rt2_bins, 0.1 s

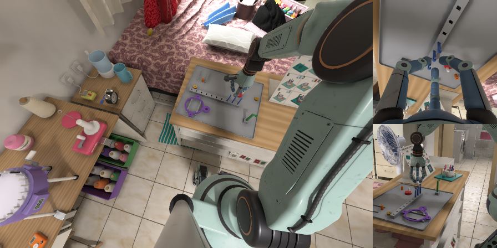R 495 69 133, 0 0 -100, 99 -14 0, 20, tips 0 -18 147, 16 9 147, -16 9 147. Base. Camera 26 225 704, 35 9 -93, 26 -96 0

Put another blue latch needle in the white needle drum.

0 129 131 123 128 129 130 219 128 128 128 128 128 128 128 128 128 128 128 128
